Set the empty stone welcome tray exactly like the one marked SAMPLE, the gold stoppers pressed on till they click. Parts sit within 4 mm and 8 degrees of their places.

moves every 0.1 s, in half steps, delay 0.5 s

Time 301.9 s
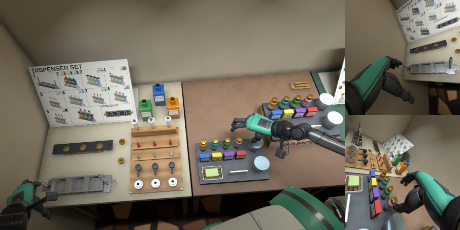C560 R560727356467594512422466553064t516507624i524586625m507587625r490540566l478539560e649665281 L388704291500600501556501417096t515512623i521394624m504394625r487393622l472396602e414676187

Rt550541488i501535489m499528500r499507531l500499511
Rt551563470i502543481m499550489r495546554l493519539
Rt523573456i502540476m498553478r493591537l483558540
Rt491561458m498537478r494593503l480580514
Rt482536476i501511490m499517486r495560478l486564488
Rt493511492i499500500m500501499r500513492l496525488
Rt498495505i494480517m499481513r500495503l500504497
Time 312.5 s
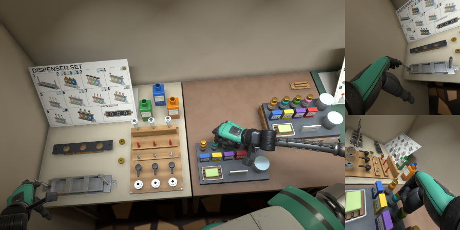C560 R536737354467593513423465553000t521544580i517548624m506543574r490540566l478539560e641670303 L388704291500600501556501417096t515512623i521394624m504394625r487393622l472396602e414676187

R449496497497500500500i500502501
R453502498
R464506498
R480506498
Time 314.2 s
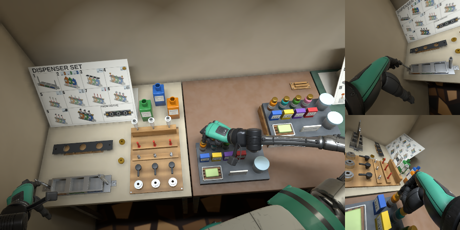C560 R524736353468594512423467554000t521544580i518548625m506543574r490540566l478539560e635674312 L388704291500600501556501417096t515512623i521394624m504394625r487393622l472396602e414676187

hold
hold
R501516501
hold
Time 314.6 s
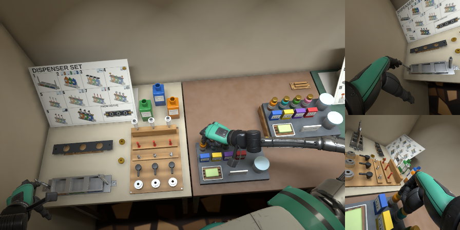C560 R523737353467594513423465553000t521544580i517548625m506543574r490540566l478539560e635674313 L388704290500600501556501417096t515512623i521394624m504394625r487393622l472396602e414676187

hold
R500492503499500499500
R501482501
R500474503
R504474501500500497500
R517464505498500493500
R533452511497500489500
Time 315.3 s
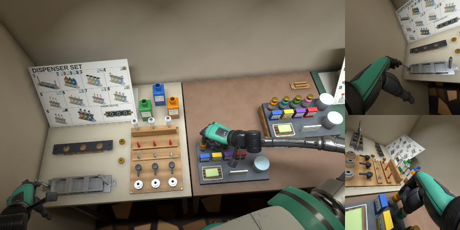C560 R523737353467594513423466553000t521544580i517548625m506543574r490540566l478539560e635674312 L388704291500600501556501417096t515512623i521394624m504394625r487393622l472396602e414676187

R555442520495502485500
R571436526493502481500
R582438528492502476500
R587442529490500475500
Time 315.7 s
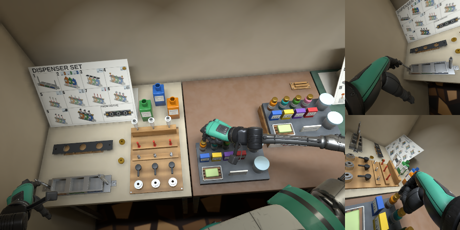C560 R524731354469594512422467554000t521544580i517548625m506543574r490540566l478539560e636673311 L388704291500600501556501417096t515512623i521394624m504394625r487393622l472396602e414676187

R584450529490500475500
R578460530489500477500
R564480525492502479500
R548496519495502485500e501506499
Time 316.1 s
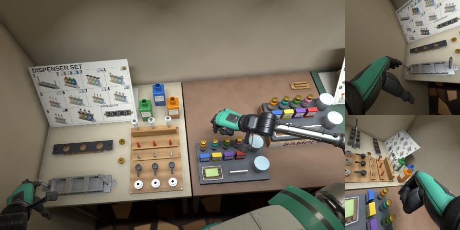C560 R536719358479597509420478556000t521544580i517548625m506543574r490540566l478539560e641669304 L388704291500600501556501417096t515512623i521394624m504394625r487393622l472396602e414676187

R526512510497502492500
R512516505498500496500
R504516501
hold
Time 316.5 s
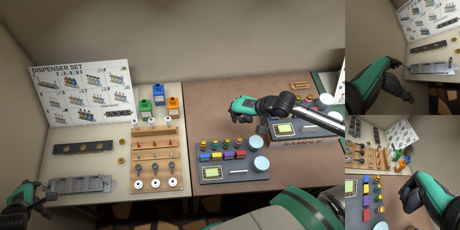C560 R553709363495600503418494557000t521544580i517548625m506543574r490540566l478539560e643667299 L388704291500600501556501417096t515512623i521394624m504394625r487393622l472396602e414676187

hold
hold
hold
hold
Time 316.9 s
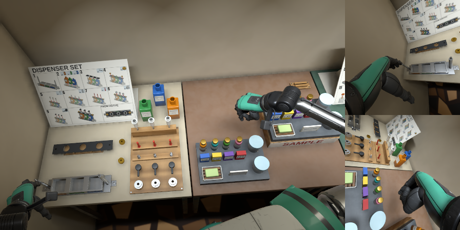C560 R558711365501600501418500557000t521544580i517548625m506543574r490540566l478539560e644667298 L388704291500600501556501417096t515512623i521394624m504394625r487393622l472396602e414676187

hold
hold
hold
hold
